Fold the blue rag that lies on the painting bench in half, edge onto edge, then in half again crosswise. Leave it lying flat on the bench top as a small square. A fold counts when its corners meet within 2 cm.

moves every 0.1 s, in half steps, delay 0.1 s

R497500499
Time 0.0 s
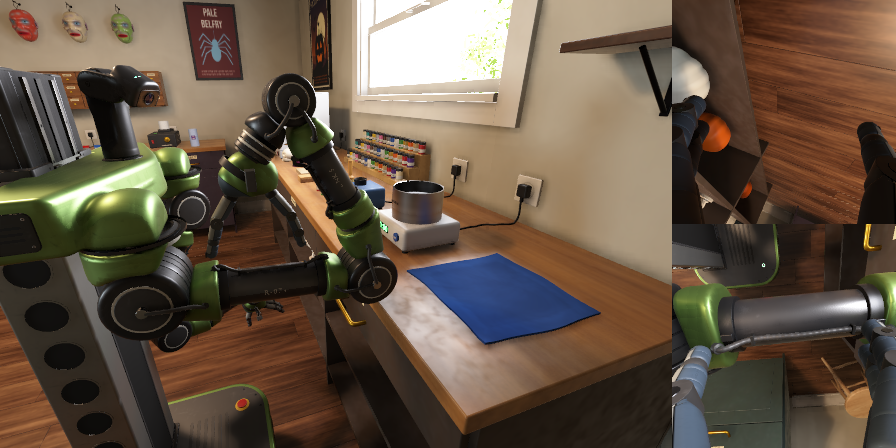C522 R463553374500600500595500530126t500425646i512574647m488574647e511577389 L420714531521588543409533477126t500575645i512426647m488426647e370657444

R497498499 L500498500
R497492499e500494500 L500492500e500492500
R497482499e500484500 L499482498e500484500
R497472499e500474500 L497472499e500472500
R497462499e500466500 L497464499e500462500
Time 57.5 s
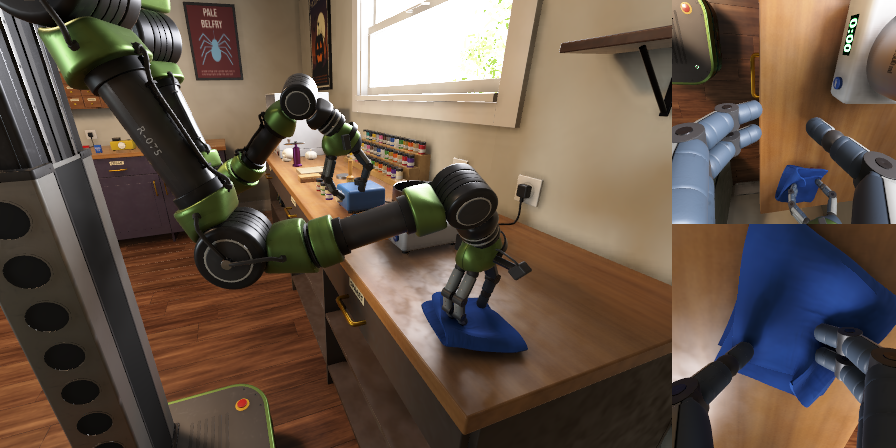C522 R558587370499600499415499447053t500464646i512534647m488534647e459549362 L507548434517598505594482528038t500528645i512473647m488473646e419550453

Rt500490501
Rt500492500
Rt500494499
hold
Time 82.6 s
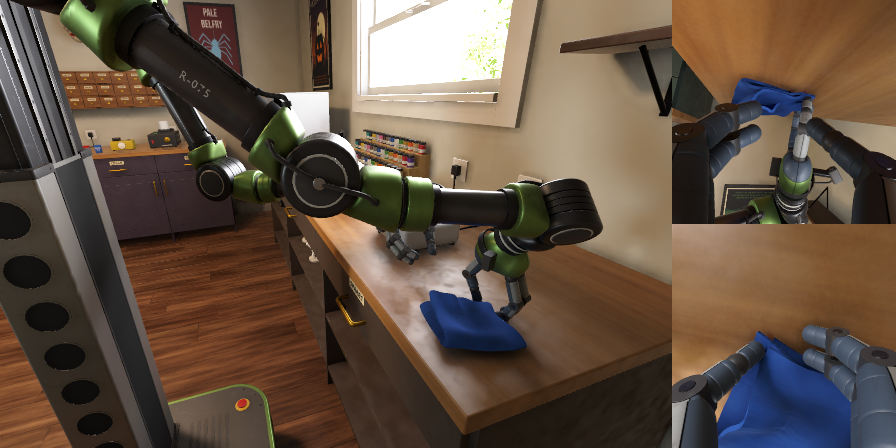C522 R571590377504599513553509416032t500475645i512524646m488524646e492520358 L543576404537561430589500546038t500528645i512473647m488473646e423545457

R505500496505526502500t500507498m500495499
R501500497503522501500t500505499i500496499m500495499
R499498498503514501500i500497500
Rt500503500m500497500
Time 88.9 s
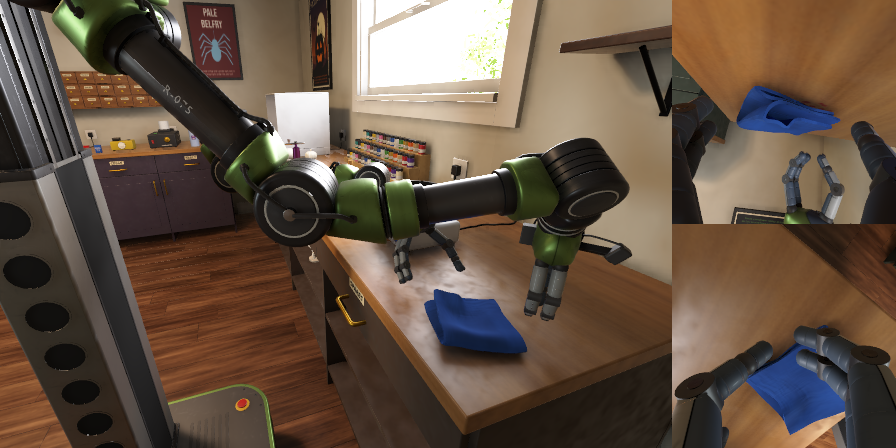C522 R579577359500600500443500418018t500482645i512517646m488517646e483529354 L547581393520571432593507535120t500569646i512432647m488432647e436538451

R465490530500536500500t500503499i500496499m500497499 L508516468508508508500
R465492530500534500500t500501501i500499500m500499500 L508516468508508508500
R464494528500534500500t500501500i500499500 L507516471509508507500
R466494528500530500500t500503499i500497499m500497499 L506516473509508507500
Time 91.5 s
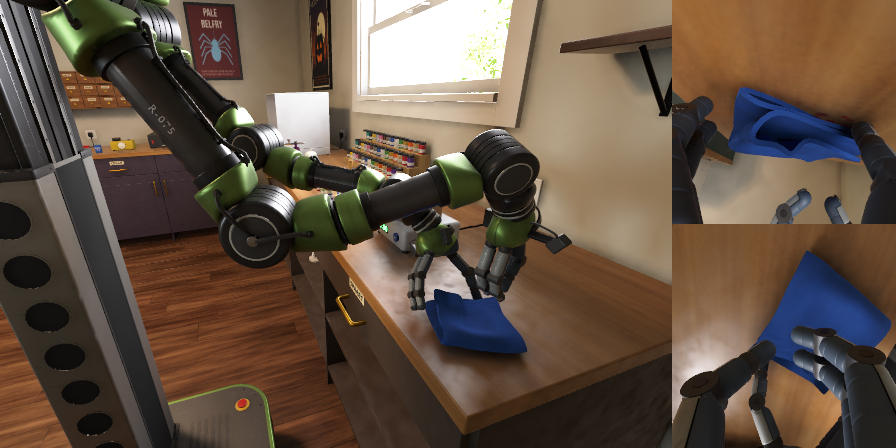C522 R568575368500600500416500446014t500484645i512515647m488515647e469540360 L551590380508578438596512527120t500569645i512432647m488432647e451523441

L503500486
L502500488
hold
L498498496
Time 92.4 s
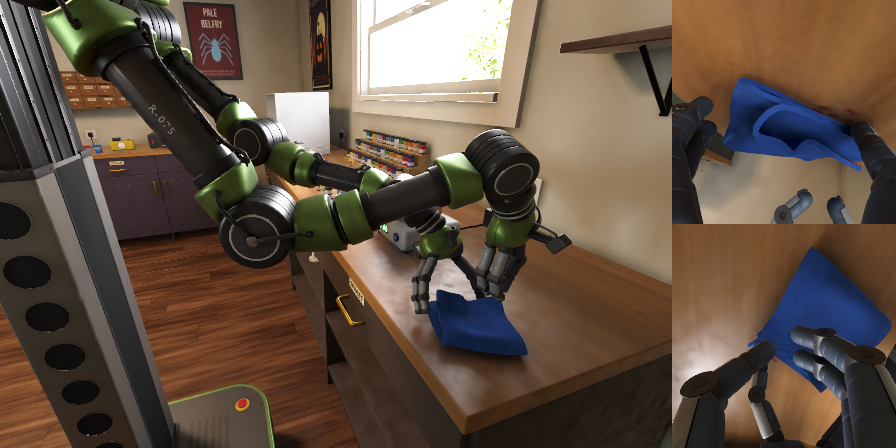C522 R568575368500600500416500446014t500484645i512515647m488515647e469540361 L552590378508578438596512527120t500569645i512432647m488432647e454519439

R488536538
R490534526
R493532514
R494526502
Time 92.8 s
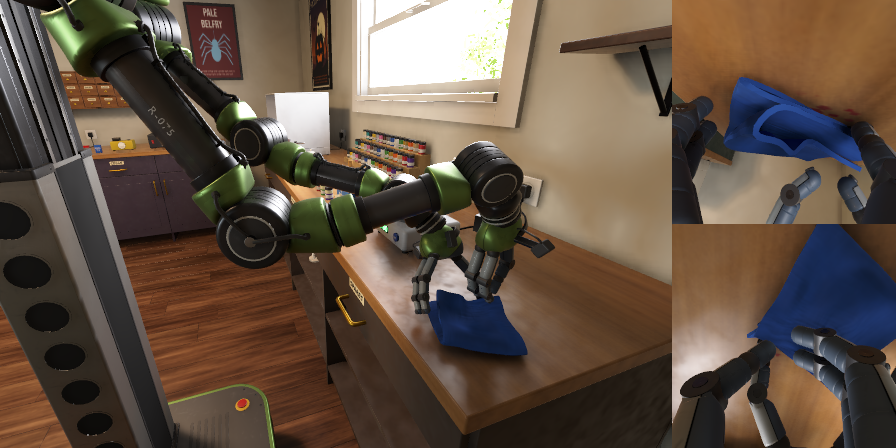C522 R567580374500600500416500446014t500484645i512515647m488515647e467541363 L552590378508578438596512527120t500569645i512432647m488432647e454519439

R497522493
R496520486
R496518485 Lt500498501
R496516486
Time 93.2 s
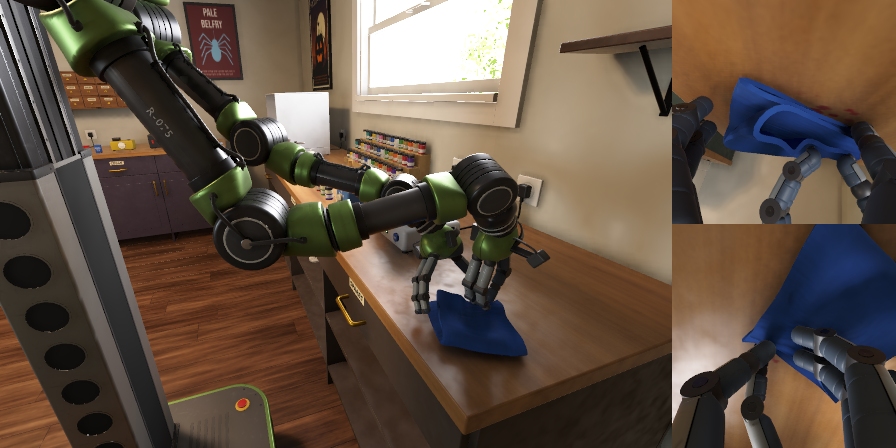C522 R566584374500600500416500446014t500484645i512515647m488515647e466541362 L552590378508578438596512527120t500569645i512432647m488432647e454519439

R496512491
R495508493
R497506497
hold
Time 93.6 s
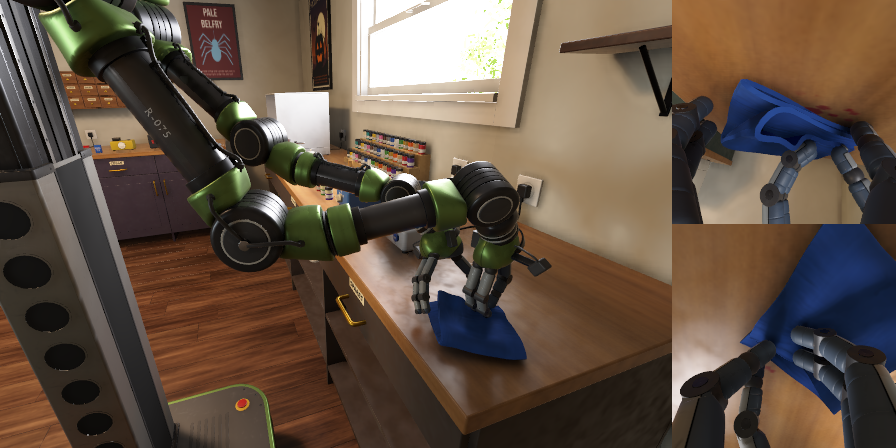C522 R566587372500600500416500446013t500484645i512515647m488515647e465542362 L552590378508578438596512527120t500569646i512432647m488432647e454519439

Rm500501500
hold
Ri500501500
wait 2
R497488499t500491500i500511500m500511500
R499476498t500480499i500522500m500522499
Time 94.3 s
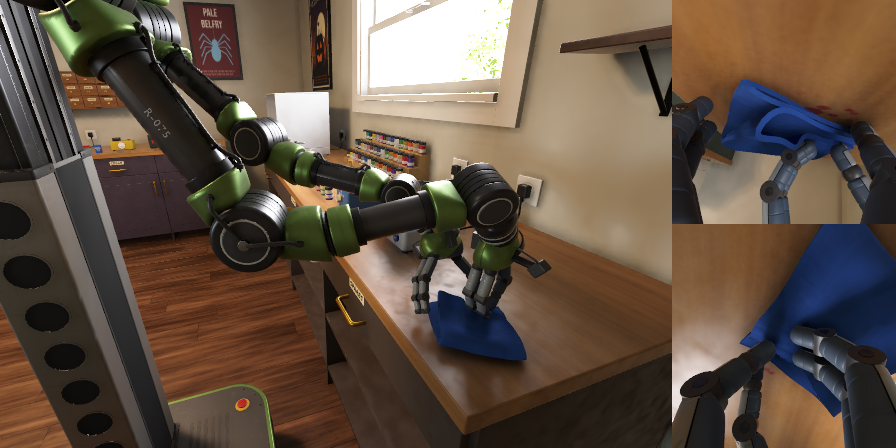C522 R566587372500600500416500446013t500484645i512514646m488515646e465542362 L552590378508578438596512527120t500569646i512432647m488432647e454519439

R507466491500492500500t500469498i500532499m500532498
R517462484500484500500t500478499i500528498m500528498 Lt500499500
R527466477499472498500t500492500i500510500m500510500
R534474472499462498500t500502501i500498501m500498501
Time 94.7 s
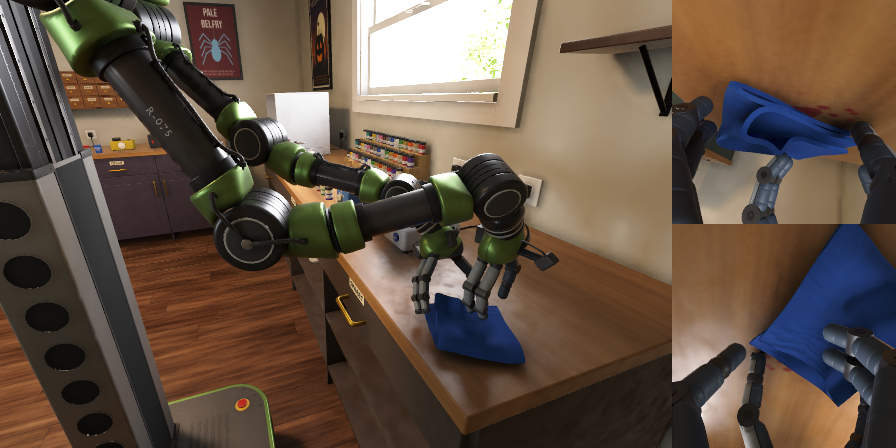C522 R567583370500600500418500442071t500456644i512544645m488544645e467541361 L552590378508578438596512527120t500569646i512432647m488432647e454519439

R535484470500454500500
R538490466500450500500
R538494466500450500500i500498500
R535498465499450498500
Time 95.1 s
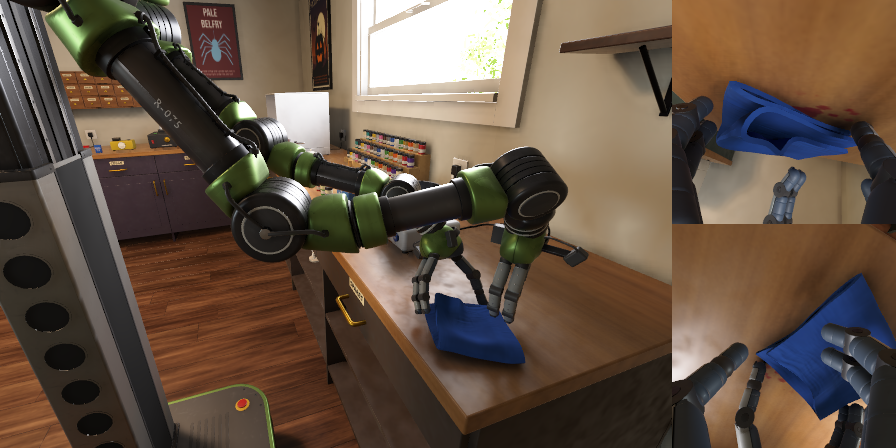C522 R573580365500600499434499425063t500460645i512540647m488540646e474536358 L552590378508578438596512527120t500569645i512432647m488432647e454519439

R532502469502452499500
R529506470502456499500
R524506474500462500500
R518506481500470500500
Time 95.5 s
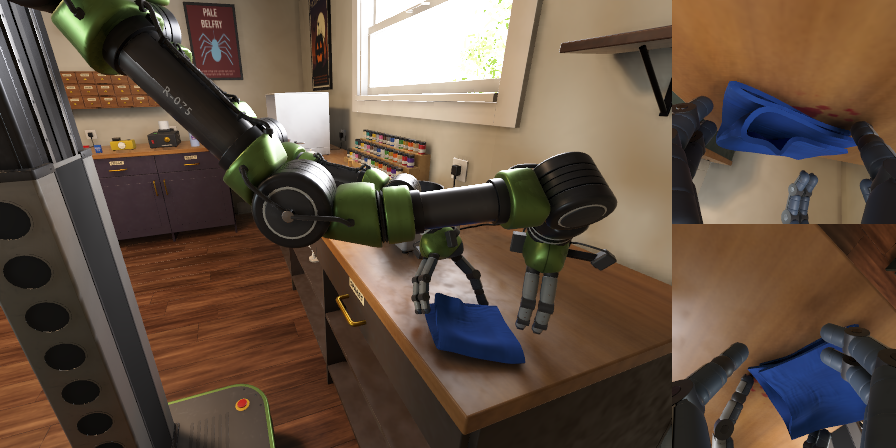C522 R579581360500600500455500411063t500460645i512539646m488540646e483529355 L552590378508578438596512527119t500569645i512432647m488432647e454519439

R510504487
R504502494500490500500
hold
hold
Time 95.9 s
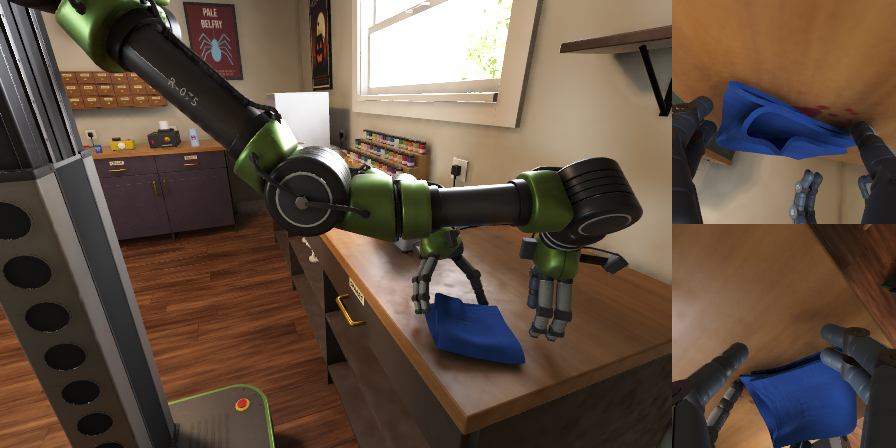C522 R581582358500600500465500406063t500460645i512539646m488540646e488524353 L552590378508578438596512527119t500569645i512432647m488432647e454519439

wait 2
L495494509
L493488518
L490476528
L487462532t500501500
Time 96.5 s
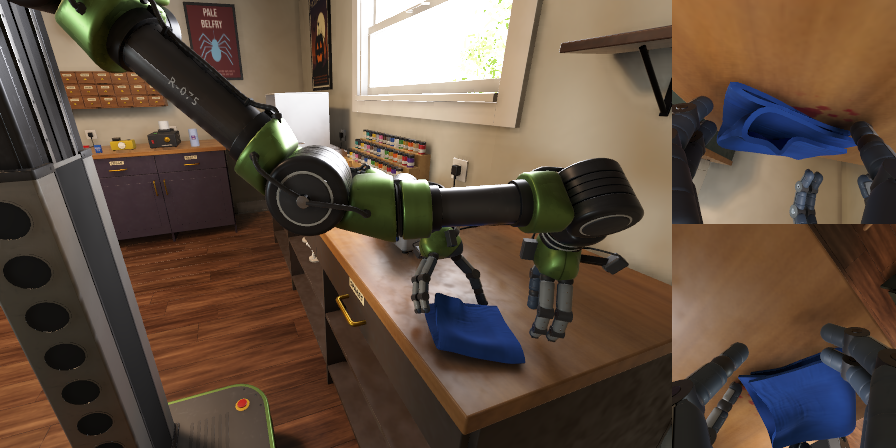C522 R581582358500600500465500406063t500460645i512539646m488540646e488524353 L552589378507578438596512527119t500569646i512432647m488432647e453520440

L487450530
L485444526
L485444520
L487446514
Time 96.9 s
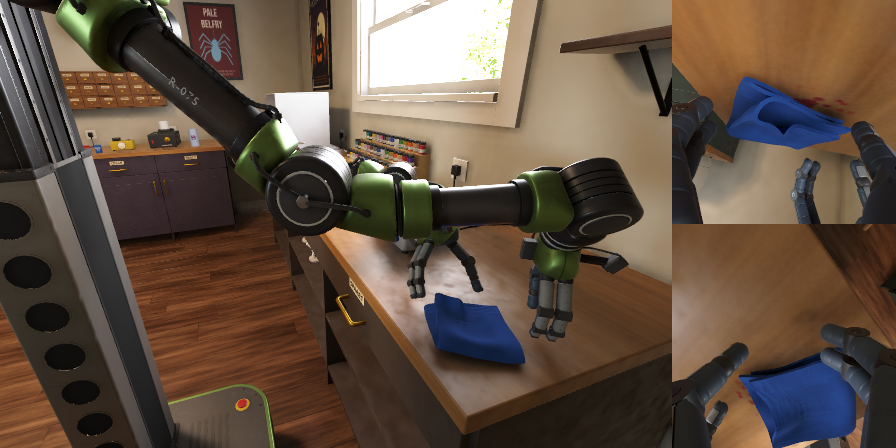C522 R581582358500600500465500406063t500460645i512539646m488540646e488524353 L551583383507578438595512527120t500569645i512432647m488432647e449526443

L488454507
L491460504
L493474503
L494484502
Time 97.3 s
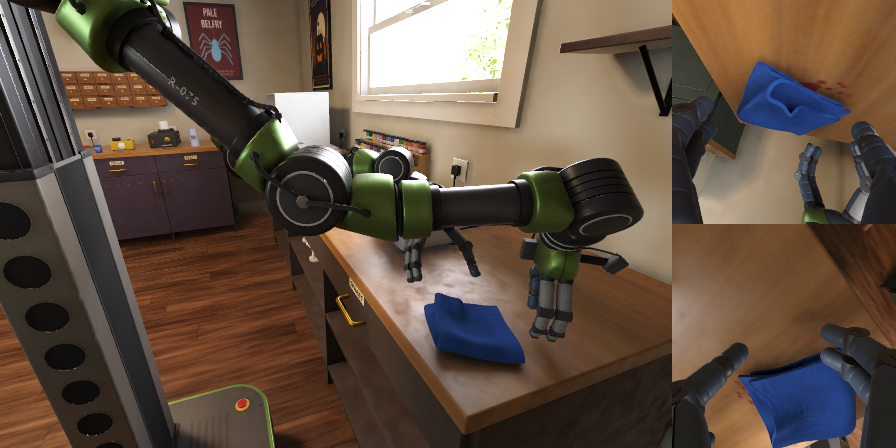C522 R581582358500600500465500406063t500460645i512539646m488540646e488524353 L549576384507578438595512527120t500570645i512432647m488432647e447528445

L496492502
hold
hold
R489488505499504498500t500504500i500496500m500496500 L490492511499500498500
